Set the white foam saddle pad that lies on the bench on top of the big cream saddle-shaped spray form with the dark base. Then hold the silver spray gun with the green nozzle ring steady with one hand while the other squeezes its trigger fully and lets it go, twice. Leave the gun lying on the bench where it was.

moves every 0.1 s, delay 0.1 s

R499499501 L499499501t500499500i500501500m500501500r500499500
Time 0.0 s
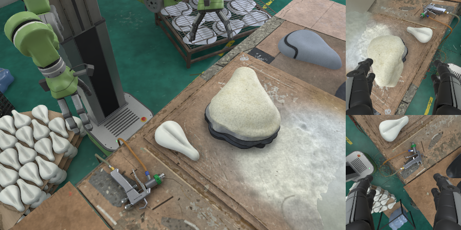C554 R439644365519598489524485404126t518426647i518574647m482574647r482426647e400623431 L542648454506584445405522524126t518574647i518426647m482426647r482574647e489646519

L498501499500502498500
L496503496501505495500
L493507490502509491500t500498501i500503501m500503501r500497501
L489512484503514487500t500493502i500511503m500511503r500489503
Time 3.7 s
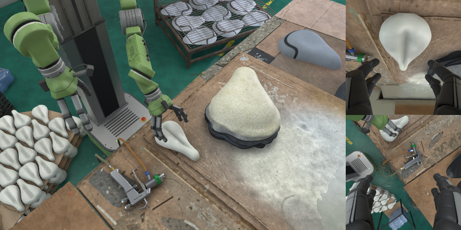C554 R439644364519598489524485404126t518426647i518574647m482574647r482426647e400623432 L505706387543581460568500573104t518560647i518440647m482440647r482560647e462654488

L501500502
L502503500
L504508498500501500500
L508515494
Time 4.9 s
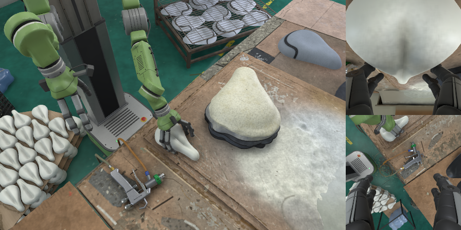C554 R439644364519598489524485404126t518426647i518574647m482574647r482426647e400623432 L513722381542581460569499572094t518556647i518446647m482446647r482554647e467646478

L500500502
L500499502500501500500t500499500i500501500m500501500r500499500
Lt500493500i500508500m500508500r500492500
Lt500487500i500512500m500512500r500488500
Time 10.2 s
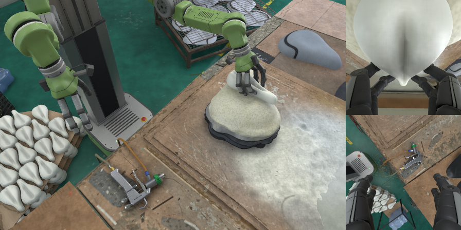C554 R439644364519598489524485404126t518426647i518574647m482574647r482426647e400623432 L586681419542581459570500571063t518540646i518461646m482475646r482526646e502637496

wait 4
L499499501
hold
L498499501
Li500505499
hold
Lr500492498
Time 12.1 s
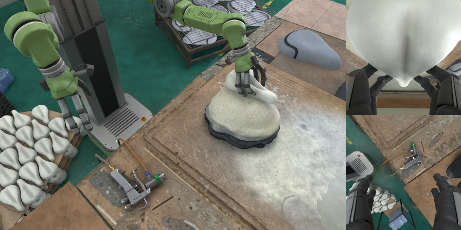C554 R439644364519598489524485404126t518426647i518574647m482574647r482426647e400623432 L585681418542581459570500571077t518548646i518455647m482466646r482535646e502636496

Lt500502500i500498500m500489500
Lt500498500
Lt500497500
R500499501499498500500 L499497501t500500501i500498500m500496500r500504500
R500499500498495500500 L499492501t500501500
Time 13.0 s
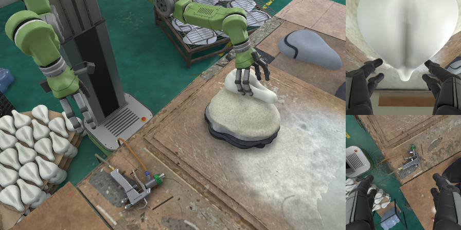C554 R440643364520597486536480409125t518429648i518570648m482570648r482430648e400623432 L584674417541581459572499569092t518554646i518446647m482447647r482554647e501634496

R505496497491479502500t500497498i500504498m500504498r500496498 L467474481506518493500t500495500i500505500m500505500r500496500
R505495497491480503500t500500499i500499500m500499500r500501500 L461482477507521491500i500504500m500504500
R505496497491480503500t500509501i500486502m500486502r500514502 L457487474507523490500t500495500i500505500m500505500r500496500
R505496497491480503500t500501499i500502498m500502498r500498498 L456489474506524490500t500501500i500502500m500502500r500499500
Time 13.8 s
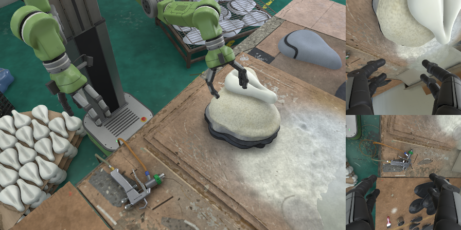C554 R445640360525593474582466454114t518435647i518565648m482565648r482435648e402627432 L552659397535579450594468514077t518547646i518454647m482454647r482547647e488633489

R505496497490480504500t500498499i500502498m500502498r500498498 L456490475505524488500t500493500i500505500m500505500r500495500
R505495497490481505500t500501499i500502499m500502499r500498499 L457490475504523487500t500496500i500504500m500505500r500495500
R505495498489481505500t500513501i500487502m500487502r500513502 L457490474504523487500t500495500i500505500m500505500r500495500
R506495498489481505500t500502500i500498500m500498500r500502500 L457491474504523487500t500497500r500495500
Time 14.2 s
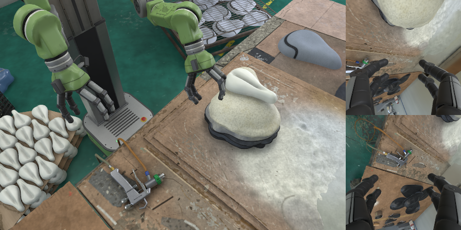C554 R448638357527591468593467486107t518439647i518562647m482562647r482438647e403629432 L533655385530577444585451479065t518540647i518460647m482460647r482542647e480631486

R506496498490481506500t500505500i500490500m500490500r500510500 L456490475503523487500t500496500i500504500m500504500r500495500
R505495498489481507500t500494499i500506498m500506498r500494498 L457490475503523486500t500499500i500501500m500501500r500499500
R506495498489482507500t500497499i500504498m500504498r500496498 L457490475503523486500t500495499i500507499m500507499r500494499
R506495498489482507500 L457490475502522485500t500498500i500502500m500502500r500498500
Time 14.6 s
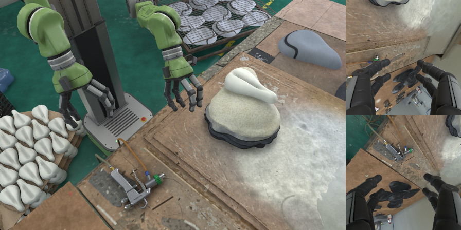C554 R450637356529588462595476518092t518445648i518553648m482553648r482447648e403630433 L514651373526575439561438450057t518536647i518464647m482464647r482538647e473628480

R505496498489482507500t500501499i500501499m500501499r500499499 L458490476502521485500t500496500i500504500m500504500r500495500
R505496498490483506500t500501500 L459491477502521486500t500497500i500504500m500504500r500495500
R504497499492486505500t500501500i500499500m500499500r500501500e503505498 L466492481501517488500t500499500i500502500m500502500r500498500e493492492
R503497500494490504500i500499500m500499500 L476494487500512491500t500498500i500503500m500503500r500497500e491491493
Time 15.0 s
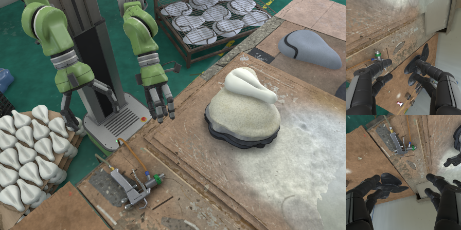C554 R453635354531585457589491546099t518443647i518558647m482558647r482442647e404631433 L495647361522573435527431433048t518532646i518468646m482468646r482533647e465624475

R502498501496495503500 L487496494500507495500t500494499i500508498m500508498r500492498
R501498502498498501500 L495496499t500499500i500499500m500499500r500499500
Li500497501
R500498502 L500499502i500496501m500496501
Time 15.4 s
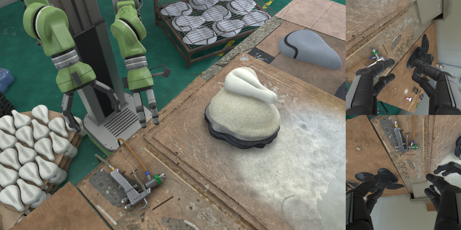C554 R453635353532583455584498555098t518443647i518557646m482557646r482443647e404632434 L488646357520571432512430430039t518528646i518473646m482473645r482527646e463622473

hold
R500500501 L500500502r500501500
R500503501e502506498 L500503502e501503499
R500508502e502511498 L500508502e501507499
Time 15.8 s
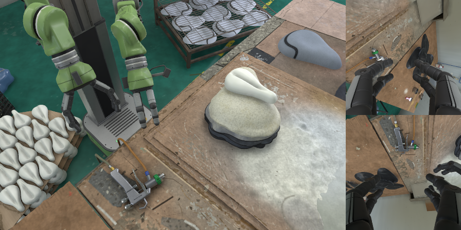C554 R454635353532583455584498554098t518443647i518557646m482557646r482443647e404632433 L488646357520571432512430430045t518530646i518469647m482469646r482530647e463622473

R500513502e501515498 L500513502e501512499
R500517502e501518499 L501517502e501517499
R500521502e501521499 L500521502e501521499
R500524502e500524500 L500524502e501523499
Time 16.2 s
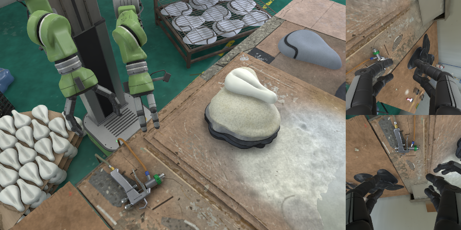C554 R454640353532583455584497554098t518443647i518557646m482557646r482443647e404638433 L489652357520571432512430430045t518530646i518469647m482469646r482531647e463627473

R499526502e500526500 L500526502e501524499
R499525502e500525500 L500525502e501524499
R500523502e501523499 L500522502e501522499
R500521502e501522499 L500521502e501521499
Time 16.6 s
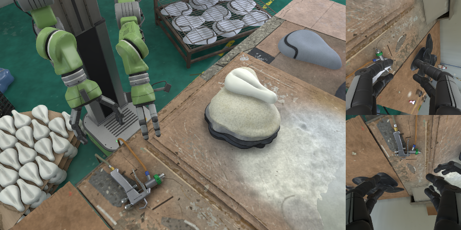C554 R453652353532583455584498554098t518443647i518557646m482557646r482443647e404649434 L489663357520571432512430430045t518530646i518469647m482469646r482531647e463638473

R500520502e501522499 L500521502e501521499
R500520502e501522499 L499521502e501521499
R500519502e501521498 L499519502e501520499
R500520501e501521499 L500519502e501520499
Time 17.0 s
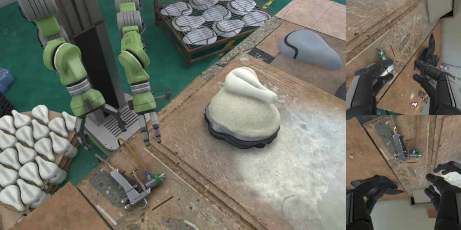C554 R453661353532583455584498554098t518443647i518557646m482557646r482443647e404658434 L489673357520571432512430430045t518530646i518469647m482469646r482531647e463648473

R500521501e501521499 L500520502e501520499
R500520502e501521499 L500520502e501520499
R500519502e501521499 L500520502e501520499
R500518502e501520499 L500519502e501519499
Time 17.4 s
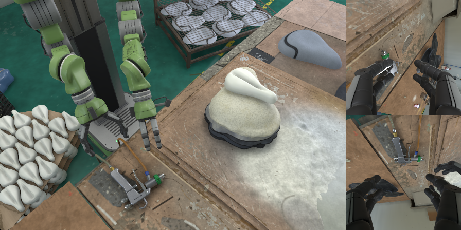C554 R453671353532583455584498554098t518443647i518557646m482557646r482443647e404667434 L489682357520571432512430430045t518530646i518469647m482469646r482531647e463657473

R500519502e501520499 L500519502e501519499
R500518502e501520499 L500518502e501519498
R500520502e501521499 L500520502e501520499
R500520501e501520499 L500519501e501519499
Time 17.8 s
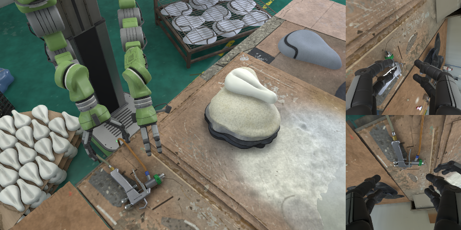C554 R454679353532583455584498554098t518443647i518557646m482557646r482443647e404676433 L489691357520571432512430430045t518530646i518469647m482469646r482531647e463666473

R500519501e501519499 L500518501e501518499
R500518502e501519499 L500517502e501518499
R499517502e501519499 L500518502e501519499
R500518502e501520499 L500519502e501519499
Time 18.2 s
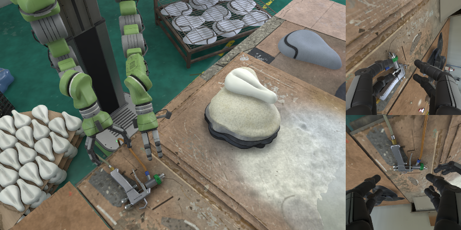C554 R454688353532583455584498554098t518443647i518557646m482557646r482443647e404685433 L489699357520571432512430430045t518530646i518469647m482469646r482531647e463674473

R500518501e501520499 L500519502e500519499
R500517501e501518499 L499517502e500518499
R500513502e501515498 L499512501e501515498
R500507502e502511498 L500507501e501510498
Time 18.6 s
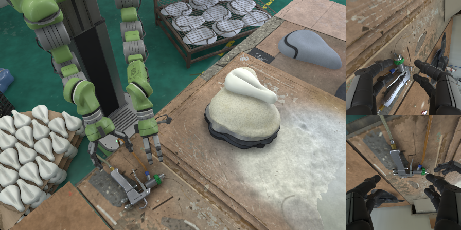C554 R454696353532583455584498554098t518443647i518557646m482557646r482443647e404693433 L489708357520571432513430430045t518530646i518469647m482469646r482531647e463683473

hold
hold
hold
hold
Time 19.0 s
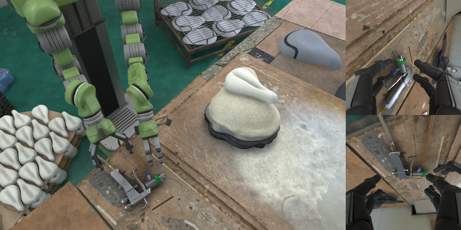C554 R454698353532583454584498554098t518443647i518557646m482557646r482443647e404696433 L489709357520571432512430430045t518530646i518469647m482469646r482531647e463685473

hold
R501505499501500501500 L500503499
R503511496503500502500 L501507496
R506520492505500504500 L502513491
R508527488507500505500 L503516487501501500500
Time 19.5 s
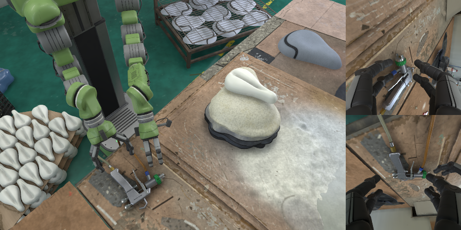C554 R454700352531585456584498554098t518443647i518557646m482557646r482443647e405695432 L489711356520571432512430430045t518530646i518469647m482469646r482531647e463685472

R509531486508500506500 L504518486
R509531486508500505500 L504516487
R508527489506500504500 L503514490
R506522493504501503500 L502510493500500500500
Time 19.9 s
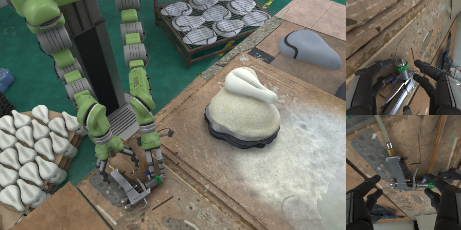C554 R458714346524591467584498554098t518443647i518557646m482557646r482443647e409694425 L490719349519572433512431429045t518531646i518469647m482469646r482531647e464681467

R504517497502500502500 L501509495
R502514498 L501507496
R501512499 L501505497
R501511499 L501503499
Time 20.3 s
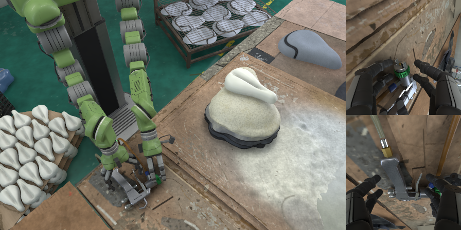C554 R460722343520593471584499554098t518443647i518557646m482557646r482443647e411695423 L491723346519572433512431429045t518531646i518469647m482469646r482531647e465678464

R501508500 Le501500499
R500505500
R500502501 Lm500498500
Lm500497501
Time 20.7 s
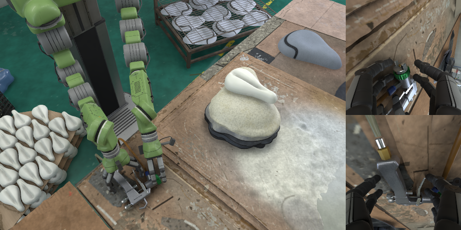C554 R460726343520593471584499554098t518443647i518557646m482557646r482443647e411697423 L492724345519572433512431429045t518531646i518469647m482471646r482531647e465677463

Lm500497501
Rt500502500i500497500m500497500r500503500 Lt500498500i500503500m500501501r500497500
Rt500504500i500495500m500495500r500505500 Lt500496500i500505500m500504500r500495500
Rt500504500 Li500505500m500505500
Ri500495501m500495501r500504501 Lt500496500i500505500m500505500r500495500
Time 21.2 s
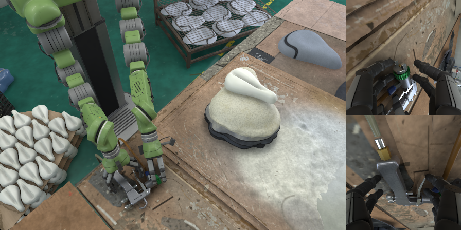C554 R460727343521593471584499554093t518445647i518554646m482554646r482445647e411697423 L492724345519572433512431429041t518529646i518472647m482472647r482529647e465677463

Rt500506501i500490501m500490501r500510501 Lt500496500i500505500m500499500r500495500
Rt500499500i500499500m500499500r500501500 Lt500496500i500505500r500495500
Rt500501500i500495500m500495500r500505500 Lt500496500i500499500r500499500
Rt500498499i500504499m500505499r500496499 Lt500496501i500499500r500501500
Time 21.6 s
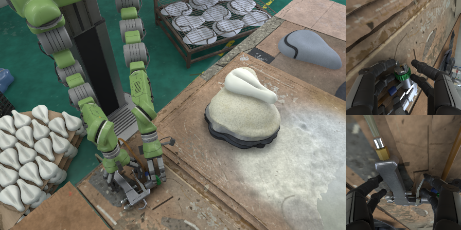C554 R460727343521593471584499554083t518450647i518549647m482548647r482452647e411697423 L492724345519572433512431429032t518523646i518476647m482473647r482524647e465677463

Rm500504500 Lt500496501
Lt500496500
Rm500501500r500498500 Lt500494500
Lt500494500
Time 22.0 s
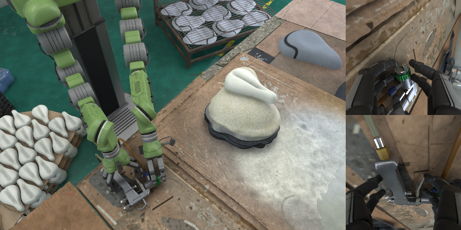C554 R460727342521593471584499554088t518448646i518552646m482552647r482449646e411697423 L492724345519572433512431429028t518518647i518475647m482473647r482525647e465677463

Lt500495500r500499500
Lt500494500
Lt500494500
Lt500494500
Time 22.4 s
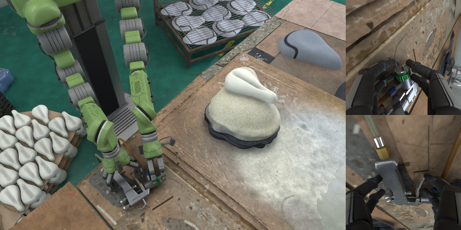C554 R460727343521593471584499554089t518448646i518552646m482552647r482448647e411697423 L492724345519572433512431429021t518511647i518475647m482473647r482525647e465677463

Lt500498498i500505498m500505499r500494498
Lt500495497i500512497m500512498r500489497
Lt500491495i500517495m500517495r500485495
Lt500493496i500513496m500513496r500487496
Lt500494497i500510497m500510497r500490497
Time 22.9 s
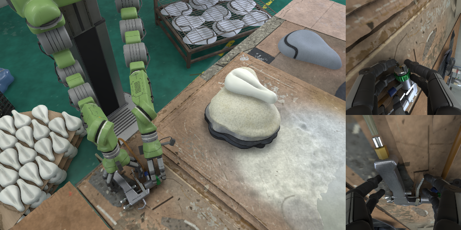C554 R460727343521593471584499554089t518448646i518552646m482552647r482448647e411697423 L492725345519572434512431429015t519508646i518477646m482475646r482523646e465677463

Lm500509498
Lt500495498
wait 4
R499498503 L500498503
hold
hold
